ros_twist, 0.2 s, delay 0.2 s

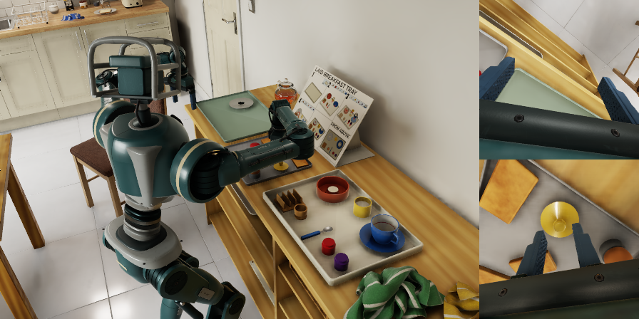R 535 -95 66, 1 1 -100, -93 -36 -1, 35. L 420 332 215, 0 0 -100, -1 100 0, 110. Base. Camera -550 -1000 976, 58 61 -55, 69 -72 -6

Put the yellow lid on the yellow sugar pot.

right_twist: {linear: {x: 0.003, y: -0.003, z: -0.038}, angular: {x: 0.00, y: 0.00, z: 0.00}}
right_gripper: {position: 0.035}
left_twist: {linear: {x: 0.000, y: 0.000, z: 0.000}, angular: {x: 0.00, y: 0.00, z: 0.00}}
left_gripper: {position: 0.110}
cmd_vel: {linear: {x: 0.000, y: 0.000}, angular: {z: 0.00}}
